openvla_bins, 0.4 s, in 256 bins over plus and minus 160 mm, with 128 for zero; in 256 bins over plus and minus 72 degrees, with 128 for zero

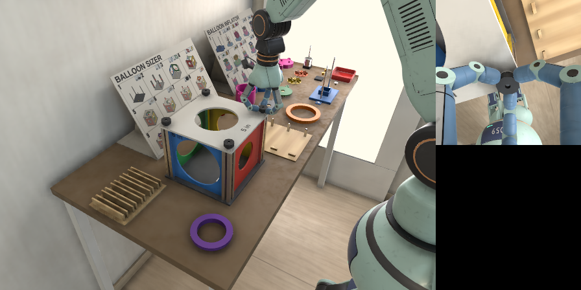R 132 -102 949, 0 80 60, 99 -7 9, 22, tips 0 -19 132, 17 5 132, -16 12 133. Base. Camera 690, 0 -80 -60

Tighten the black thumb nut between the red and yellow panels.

128 117 120 128 128 128 73 128 121 129 135 133 129 121 132 128 128 128 128
